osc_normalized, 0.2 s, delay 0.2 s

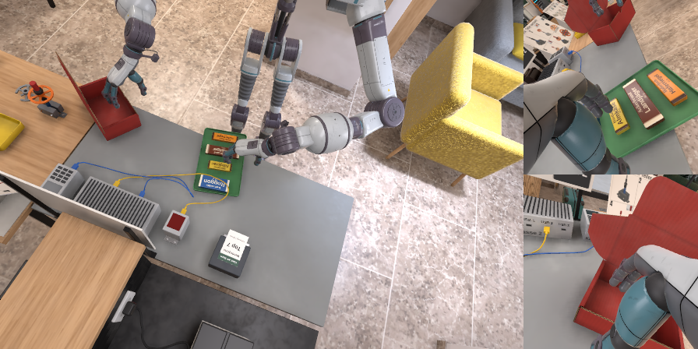R 405 -542 936, 13 12 -98, 69 -73 0, 93, tips 22 1 153, 29 115 154, 6 115 154. L 566 -58 899, 3 -1 -100, -1 100 -1, 88, tips 22 -5 154, 30 -112 155, 6 -115 155. Base. Camera 1130 -123 1992, -42 12 -90, -11 98 18

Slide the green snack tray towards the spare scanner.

[0.000, 0.000, 0.000, 0.000, 0.000, 0.000, -0.25, 0.000, 0.037, 0.000, 0.000, -0.024, -0.002, 0.000, -0.026, 0.000, 0.000, 0.000, 0.000, 0.000, 0.000, 0.000, -0.25, 0.000, -0.018, 0.000, 0.000, 0.013, 0.000, -0.006, 0.000, 0.000, 0.000, 0.000, 0.000]
